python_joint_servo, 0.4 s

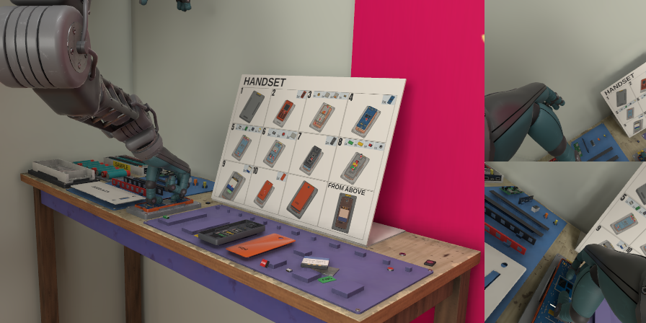R joints -31 26 -34 115 -29 -50 57, 261 -132 8, 0 3 -100, 100 -1 0, 13, tips 17 27 107, 18 66 108, 7 45 64, -10 42 56. L joints 102 20 -88 133 68 -101 111, 340 -21 445, 0 0 -100, -100 0 0, 96, tips 15 12 123, 21 -106 124, 4 -106 125, -13 -107 122. Torso joints 560. Base. Camera -343 -997 296, 68 71 -18, 73 -69 2
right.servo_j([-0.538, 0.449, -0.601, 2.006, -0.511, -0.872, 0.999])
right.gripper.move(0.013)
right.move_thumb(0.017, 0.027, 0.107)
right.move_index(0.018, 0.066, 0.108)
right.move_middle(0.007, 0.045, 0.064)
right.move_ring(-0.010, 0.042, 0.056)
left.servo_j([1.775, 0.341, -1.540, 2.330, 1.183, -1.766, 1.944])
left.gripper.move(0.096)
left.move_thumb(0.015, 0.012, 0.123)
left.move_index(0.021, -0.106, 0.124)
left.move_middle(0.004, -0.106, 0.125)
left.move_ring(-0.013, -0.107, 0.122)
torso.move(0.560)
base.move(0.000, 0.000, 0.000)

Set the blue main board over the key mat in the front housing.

right.servo_j([-0.541, 0.448, -0.600, 2.004, -0.519, -0.870, 1.002])
right.gripper.move(0.016)
right.move_thumb(0.017, 0.025, 0.107)
right.move_index(0.018, 0.068, 0.108)
